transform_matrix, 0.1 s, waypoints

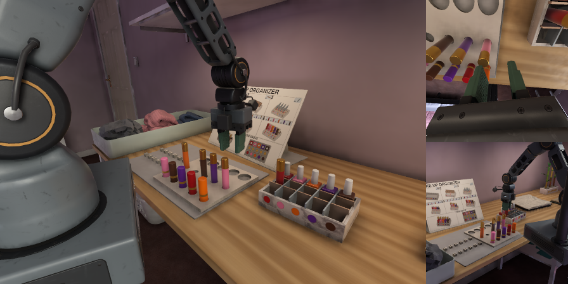R 443 144 153, 0 0 -100, 59 -81 1, 35. Base. Camera 196 -352 358, 34 88 -33, 93 -38 -5
matrix: 0.808 0.589 0.005 0.443 0.589 -0.808 -0.003 0.144 0.002 0.005 -1.000 0.153; gripper: 0.035
base: 0.000 0.000 0.000

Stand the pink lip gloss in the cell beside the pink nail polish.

matrix: 0.805 0.594 0.001 0.426 0.594 -0.805 -0.001 0.156 0.000 0.002 -1.000 0.146
